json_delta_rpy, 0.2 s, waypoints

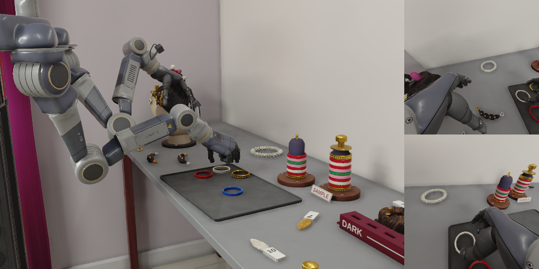R 590 24 807, 17 50 -85, 95 -32 0, 44, tips 15 6 125, 15 87 126, 6 44 75, -10 40 66, -21 39 60. L 474 221 982, 16 -30 -94, -88 -48 0, 96, tips 15 12 123, 21 -106 124, 4 -106 125, -13 -107 122, -28 -104 102. Base. Camera 228 -1309 1209, 21 95 -22, 98 -22 -3

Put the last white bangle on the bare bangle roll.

{"right": {"position": {"x": -5.3, "y": 7.5, "z": -3.9}, "rotation": {"roll": 0.0, "pitch": 0.2, "yaw": 0.4}, "thumb": {"thumb_x": 0.0, "thumb_y": 0.1, "thumb_z": 0.0}, "index": {"index_x": 0.0, "index_y": 0.2, "index_z": 0.0}, "middle": {"middle_x": 0.0, "middle_y": 0.0, "middle_z": 0.1}, "ring": {"ring_x": -0.1, "ring_y": 0.0, "ring_z": -0.1}, "little": {"little_x": 0.4, "little_y": 0.0, "little_z": 0.2}}, "left": {"position": {"x": 0.1, "y": -0.2, "z": 0.1}}, "base": {"forward": 0.0, "left": -0.2, "turn_left": 0.0}}
